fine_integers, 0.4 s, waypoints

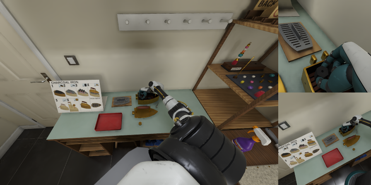R 497 -470 73, 8 35 -93, 99 3 10, 11, tips 15 29 124, 16 65 125, 7 44 68, -10 40 61, -20 39 55. Base. Camera 52 -59 761, 53 -46 -72, -66 -75 0
49660,-46977,7345,-20111,-21217,-4692,1080,1496,2866,12408,1610,6496,12531,662,4397,6827,-962,4040,6066,-2049,3927,5486,0,0,0

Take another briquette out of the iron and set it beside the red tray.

49582,-42729,12913,-20099,-21221,-4699,0,1633,4147,12088,1755,5241,12188,663,4398,6481,-965,4093,5805,-2062,3930,5251,-8,-7,0
